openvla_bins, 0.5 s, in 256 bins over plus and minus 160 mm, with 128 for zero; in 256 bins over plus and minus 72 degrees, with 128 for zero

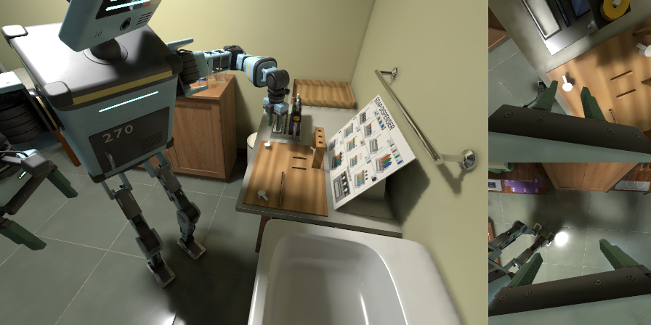R -369 104 445, 17 74 65, 8 64 -76, 110. L 136 -167 1038, 1 77 64, 61 50 -61, 45. Base. Camera 657, -1 -77 -64

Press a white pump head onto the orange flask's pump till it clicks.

128 128 128 128 128 128 255 109 166 138 128 128 128 104 128 128 128
